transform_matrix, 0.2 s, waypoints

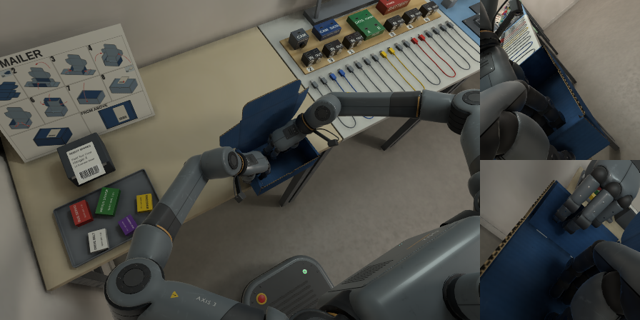R 520 -78 869, 10 0 -100, 10 99 1, 17, tips 16 31 123, 25 63 124, 6 66 124, -13 40 66. L 473 48 900, -1 -2 -100, -3 100 -2, 18, tips 17 -33 123, 25 -67 124, 6 -67 124, -13 -41 62. Base. Camera 213 315 1791, 34 -26 -90, -49 -87 7
right matrix: -0.990 0.102 0.097 0.520 0.103 0.995 0.004 -0.078 -0.096 0.014 -0.995 0.869; gripper: 0.017; thumb: 0.016 0.031 0.123; index: 0.025 0.063 0.124; middle: 0.006 0.066 0.124; ring: -0.013 0.040 0.066
left matrix: -1.000 -0.031 -0.006 0.473 -0.031 0.999 -0.019 0.048 0.006 -0.019 -1.000 0.900; gripper: 0.018; thumb: 0.017 -0.033 0.123; index: 0.025 -0.067 0.124; middle: 0.006 -0.067 0.124; ring: -0.013 -0.041 0.062
base: 0.000 0.000 0.000

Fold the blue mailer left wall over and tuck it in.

right matrix: -0.990 0.102 0.094 0.520 0.102 0.995 -0.002 -0.081 -0.094 0.007 -0.996 0.861; gripper: 0.021; thumb: 0.017 0.028 0.123; index: 0.025 0.065 0.125
left matrix: -0.999 -0.031 -0.005 0.474 -0.030 0.992 -0.124 0.047 0.009 -0.124 -0.992 0.904; gripper: 0.001; thumb: 0.018 -0.045 0.119; index: 0.025 -0.060 0.123; middle: 0.006 -0.062 0.123
